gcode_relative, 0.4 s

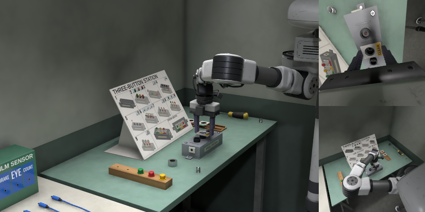R 589 55 80, 0 0 -100, -100 1 0, 55. Camera -208 1552 675, 54 -80 -28, -83 -56 -1

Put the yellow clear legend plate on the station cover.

G91 G1 X0.3 Y0.9 Z-3.3 A-0.5 B0.1 C0.0 S51.2
